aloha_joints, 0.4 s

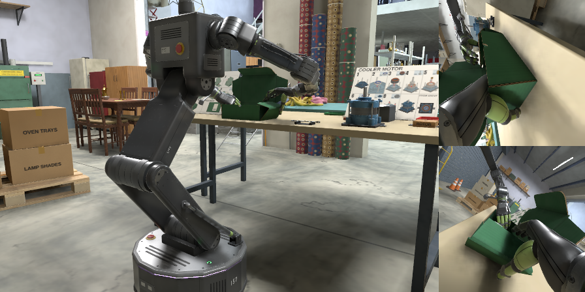R joints 53 44 -66 70 142 -64 -95, 496 -133 853, 1 58 -81, 0 81 58, 95, tips 15 -8 124, 21 102 125, 4 102 125, -12 103 121, -27 98 106. L joints 61 52 -92 110 33 -26 -19, 492 123 800, 67 5 -74, -3 100 4, 27, tips 15 -25 124, 21 -66 125, 4 -68 125, -12 -68 121, -28 -70 109. Torso joints 398. Base. Camera -1024 -1040 968, 75 63 -18, 64 -77 -1
[1.057, 0.902, -1.601, 1.913, 0.568, -0.452, -0.331, 0.28, 0.015, -0.025, 0.124, 0.021, -0.066, 0.125, 0.004, -0.068, 0.125, -0.012, -0.068, 0.121, -0.028, -0.070, 0.109, 0.925, 0.759, -1.146, 1.218, 2.483, -1.125, -1.655, 0.99, 0.015, -0.008, 0.124, 0.021, 0.102, 0.125, 0.004, 0.102, 0.125, -0.012, 0.103, 0.121, -0.027, 0.098, 0.106, 0.398, 0.000, 0.000, 0.000]

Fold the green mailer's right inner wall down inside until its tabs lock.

[0.974, 0.910, -1.554, 1.916, 0.446, -0.446, -0.297, 0.19, 0.016, -0.035, 0.122, 0.021, -0.063, 0.125, 0.004, -0.066, 0.125, -0.012, -0.062, 0.121, -0.028, -0.064, 0.109, 0.927, 0.759, -1.146, 1.218, 2.483, -1.125, -1.652, 0.99, 0.015, -0.008, 0.124, 0.021, 0.102, 0.125, 0.004, 0.102, 0.125, -0.012, 0.102, 0.122, -0.028, 0.101, 0.104, 0.397, 0.000, 0.000, 0.000]
